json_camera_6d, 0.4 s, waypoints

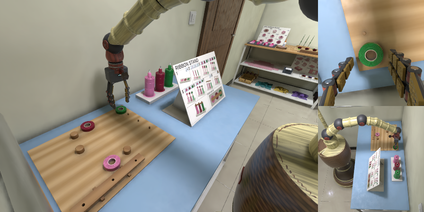R -198 -24 767, -5 83 56, -75 34 -57, 70. Base. Camera 1262, 5 -83 -55
{"arm": {"position": [-0.198, -0.024, 0.767], "rotation": [0.660, 0.444, -0.606, -0.750, 0.337, -0.569], "gripper": 0.070}, "base": [0.000, 0.000, 0.000]}

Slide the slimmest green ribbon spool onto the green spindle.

{"arm": {"position": [-0.199, 0.002, 0.785], "rotation": [0.660, 0.442, -0.608, -0.750, 0.338, -0.569], "gripper": 0.070}, "base": [0.000, 0.000, 0.000]}
